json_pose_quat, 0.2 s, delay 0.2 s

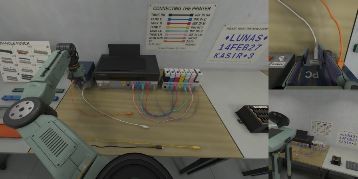R 773 346 73, 0 0 -100, 0 100 0, 28. Base. Head 0 45. Camera 238 0 568, 71 0 -71, 0 -100 0
{"arm": {"position": [0.773, 0.346, 0.073], "rotation": [0.002, 0.002, 1.000, 0.002], "gripper": 0.028}, "base": [0.000, 0.000, 0.000], "head": [0.000, 0.787]}

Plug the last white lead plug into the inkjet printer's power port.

{"arm": {"position": [0.711, 0.266, 0.087], "rotation": [0.001, 0.137, 0.991, -0.002], "gripper": 0.050}}
